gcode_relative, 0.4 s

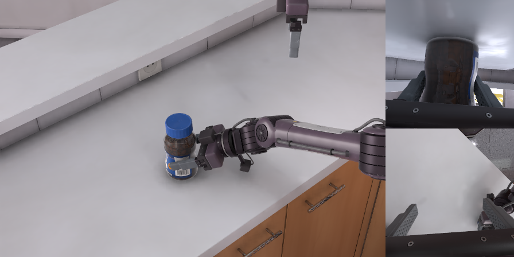R 530 -218 1201, 0 0 -100, 0 100 0, 110. L 795 -53 958, 91 -9 -41, 10 99 0, 74. Camera 613 961 1949, 11 -74 -66, -99 -11 -4

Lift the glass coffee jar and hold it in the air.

T1 G91 G1 X38.6 Y47.4 Z-9.2 A1.7 B-2.7 C-0.1 S110.0
T2 G91 G1 X-35.8 Y-6.5 Z47.1 A0.4 B-1.4 C-1.0 S64.5
